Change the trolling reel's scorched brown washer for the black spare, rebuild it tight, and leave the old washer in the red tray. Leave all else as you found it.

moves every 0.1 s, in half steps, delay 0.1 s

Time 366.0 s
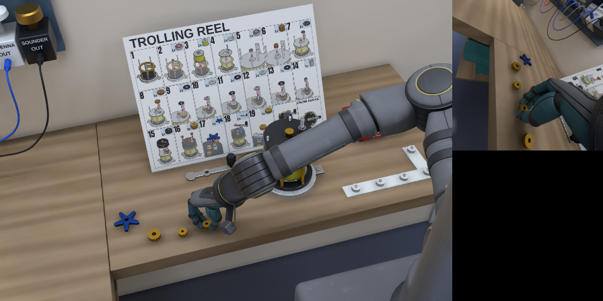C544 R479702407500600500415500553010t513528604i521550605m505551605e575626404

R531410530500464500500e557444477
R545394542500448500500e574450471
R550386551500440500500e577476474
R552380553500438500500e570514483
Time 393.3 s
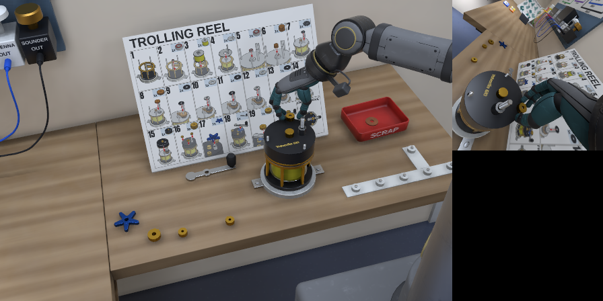C544 R524672451501600501400501503022t512522605i520556606m505557605e600627396

R498502498498356500500t500506500i500494500m500496500
R497500496498370500500t500506500i500494500m500496501
R499498496498412498500t500505499i499499499m500495500
R500498498498456498500t500502500m500495500
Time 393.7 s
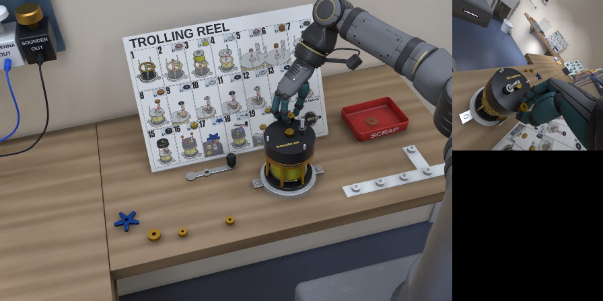C544 R524673451499600501428500431014t513527605i521553606m505553606e578631404

R502498498t500506499i499495499m500498499
Rt501511497i499492498m500497498
Rt501510497m500498498
Rt501512496m500497498
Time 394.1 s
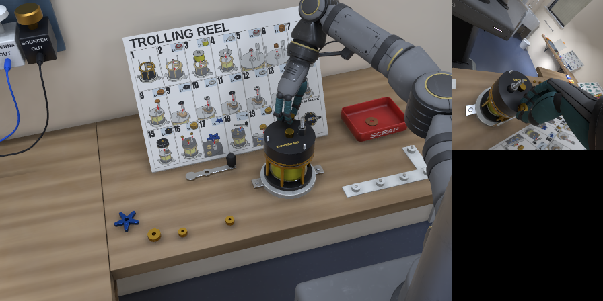C544 R524673451500600500436500423012t513527605i520551606m505551605e575631405

R500498500500530500500m500496498
R500498500500572500500e591502484
R502498500500610500500t500512496
R502498500500628500500i499493498
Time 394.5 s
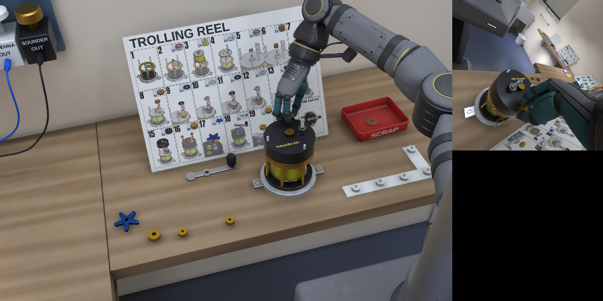C544 R524673451500600500426500433011t513528605i520551605m505551605e581631404

R500498500500632502500t502513495i499492498m500495498e623464441
R500498500500634502500t503515495
R500498500501634504500
R500498500501634504500i498492497m499495498e519370437
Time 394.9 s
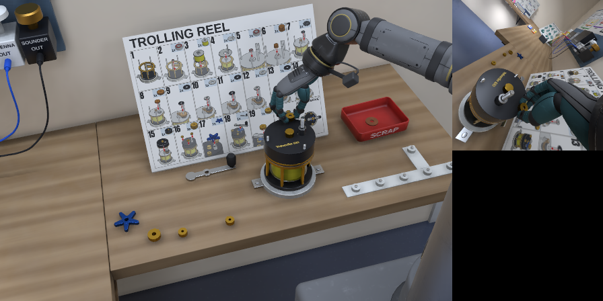C544 R524673451502600500401502512010t512528604i521551606m506551605e604621392

R498500500501628504500
R498500500500622502500
R498500500500616502500e380350443
R500498500500614502500
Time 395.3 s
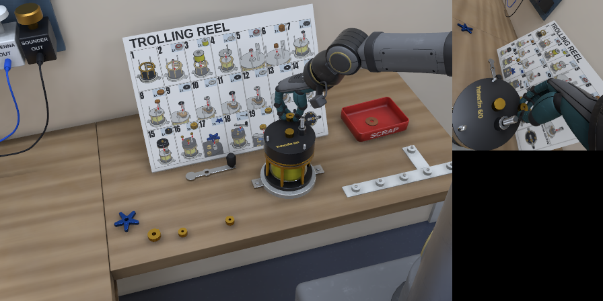C544 R524673451501600499435501576010t511528604i521550605m505551604e594595382

R500498502500616502500
R501498504502622502500e396466491
R501496504502628500500
R501498504502632500500t505515495
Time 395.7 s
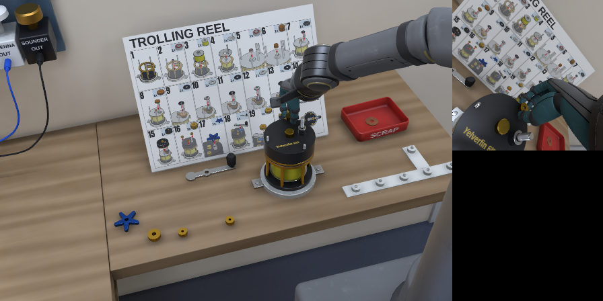C544 R524673450499600499497501600010t511528604i521550605m505551604e576586379

R501498504502634498500
R501498504500636498500e426556558
R500498502500636498500
R502500502498636498500
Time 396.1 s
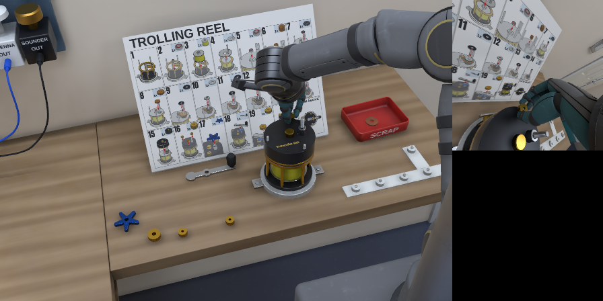C544 R524673451499600500567501574010t511527605i521550605m505550604e563593387

R502500502498634498500
R502500502498632498500e432594547
R502500500498604498500
R502500500498562498500t506515495i498495499m500497499
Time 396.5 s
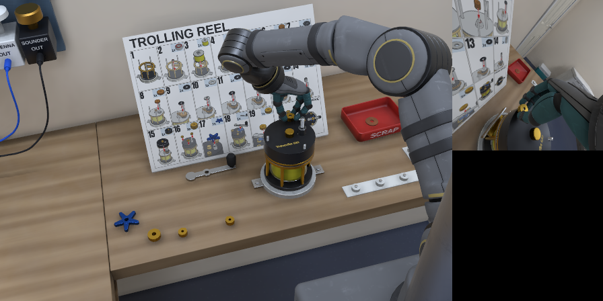C544 R523673451499600501600501506010t510527605i521549605m505551605e552607395

R502500500498494498500t503507498i499498499m500498499
R502500500498430500500t500499500i500499500m500499500
R504498499498386500500t500498500i500500499m500501499e557420465
R502498500498364500500t500498500i500501500m500502500
